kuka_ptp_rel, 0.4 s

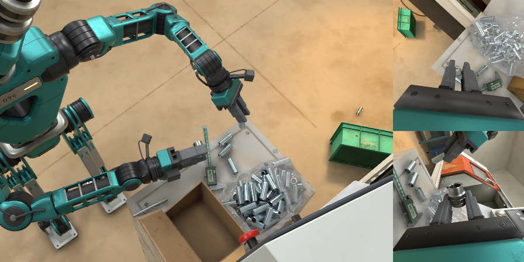R joints 55 -11 -76 68 -139 5 -80, 453 331 146, 29 96 -1, 1 1 100, 31. L joints -19 65 33 117 -127 79 43, 421 512 122, 57 23 -79, 50 -86 11, 18. Torso joints 166. Camera 832 -23 1245, -35 31 -88, 61 79 3

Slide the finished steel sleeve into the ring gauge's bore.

R: GRIP(1.0)
L: PTP_REL {A1 -6.31, A2 -15.22, A3 11.16, A4 9.73, A5 -2.97, A6 -9.62, A7 -12.18}
L: GRIP(0.0)
